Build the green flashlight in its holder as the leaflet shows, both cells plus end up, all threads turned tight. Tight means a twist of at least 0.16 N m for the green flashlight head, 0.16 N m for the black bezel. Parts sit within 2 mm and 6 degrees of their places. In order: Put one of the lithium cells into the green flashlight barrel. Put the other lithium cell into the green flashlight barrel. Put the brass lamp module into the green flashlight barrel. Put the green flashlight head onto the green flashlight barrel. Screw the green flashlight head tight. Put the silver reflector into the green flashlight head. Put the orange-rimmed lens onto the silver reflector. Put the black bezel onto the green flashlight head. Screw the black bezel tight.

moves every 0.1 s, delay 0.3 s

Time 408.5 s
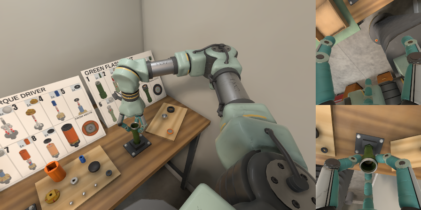C539 R476615353500600499595500530035t500475646i522513646m478512646e546548358 L426555233500600500571500570142t500582647i571459647m429459647e373522196 E456539

R500499498500573500500
R500499498500573500500
R501499499500573500500
R501498499500573500500
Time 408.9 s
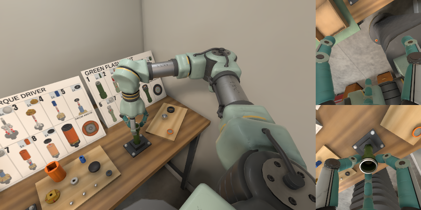C539 R476615353500600500585500447035t500475646i522513646m478512646e546552358 L426555233500600500571500570142t500582647i571459647m429459647e373522196 E456539

R501499499500573500500
R500499498500573500500
R500499498499573500500
R500498498499572500500
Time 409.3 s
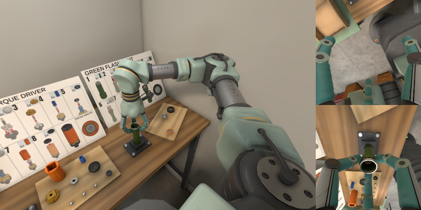C539 R476615353499600500515500401035t500475646i522513646m478512646e546556358 L426555233500600500571500570142t500582647i571459647m429459647e373522196 E456539

R501499499500573500500
R501499499500573500500
R500498499500573500500
R500498498500569500500
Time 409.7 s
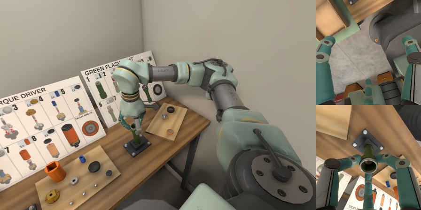C539 R476615353500600500443500418035t500475646i522513646m478512646e546561358 L426555233500600500571500570142t500582647i571459647m429459647e373522196 E456539

R500498498500549500500i488495495m511492495
R501499499500526500500
hold
hold
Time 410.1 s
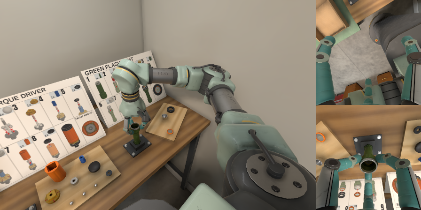C539 R476615353500600500400500499035t500475646i522513646m478512646e545566358 L426555233500600500571500570142t500582647i571459647m429459647e373522196 E456539

hold
R500498499500501500500t500506498i491496497m509495497
R500498499500502500500t500502499i497498499m503498499
R500498498500500500500t500499500i501500500m499500500
